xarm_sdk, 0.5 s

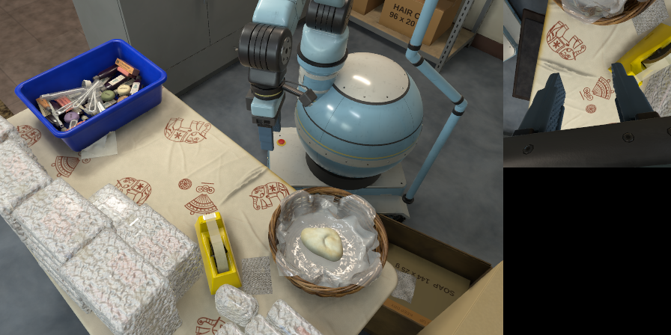R 379 640 324, -9 8 -99, 28 96 6, 52. Camera 428 1258 1003, -1 -61 -79, -100 0 1
arm.set_servo_cartesian([378.9, 639.7, 324.0, 176.8, -6.3, 163.9])
arm.set_gripper_position(474)

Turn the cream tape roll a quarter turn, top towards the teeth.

arm.set_servo_cartesian([423.0, 689.0, 291.2, 174.7, -14.4, 145.5])
